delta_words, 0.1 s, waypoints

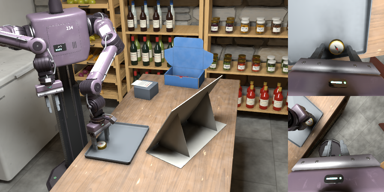R -439 641 1204, 8 99 -15, -89 0 -46, 25. L -248 827 1195, 0 100 0, -57 0 -82, 72. Base. Camera 1694, -3 45 89, 100 6 0

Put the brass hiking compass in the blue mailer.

R right 0 tipaway 1 L down 9 tipaway 0 B500500500
